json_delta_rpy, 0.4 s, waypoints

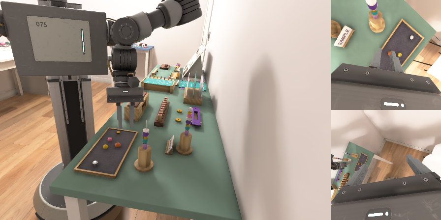R 415 -338 340, 63 29 -72, 14 -95 -27, 110. L 515 176 97, 34 -4 -94, -14 -99 0, 25. Base. Camera 1043 57 407, -82 39 -42, 39 91 9

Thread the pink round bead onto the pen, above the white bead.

{"right": {"position": {"x": -0.4, "y": -0.2, "z": 0.0}}, "left": {"position": {"x": -58.4, "y": -41.2, "z": -53.0}, "rotation": {"roll": 0.1, "pitch": 0.1, "yaw": -3.3}}, "base": {"forward": -0.1, "left": 0.0, "turn_left": 0.0}}
